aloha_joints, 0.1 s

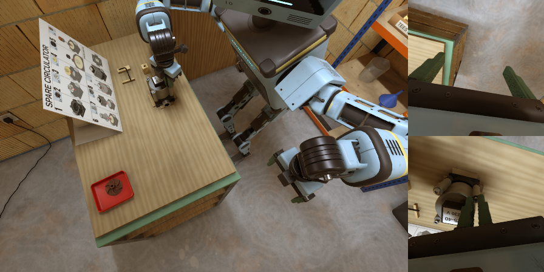R joints 127 26 -86 106 -78 96 -123, 445 -74 145, 0 -1 -100, -42 91 -1, 9. L joints 59 114 -12 121 119 -98 23, 307 463 232, 0 0 -100, 0 100 0, 110. Torso joints 405. Base. Camera 589 470 838, -21 -36 -91, -89 46 3
[1.038, 1.986, -0.207, 2.104, 2.077, -1.715, 0.409, 1.00, 2.223, 0.447, -1.497, 1.850, -1.364, 1.680, -2.151, 0.08, 0.405, 0.000, 0.000, 0.000]

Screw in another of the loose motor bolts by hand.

[1.039, 1.986, -0.208, 2.104, 2.077, -1.715, 0.409, 1.00, 2.243, 0.449, -1.519, 1.853, -1.355, 1.661, -1.628, 0.00, 0.405, 0.000, 0.000, 0.000]
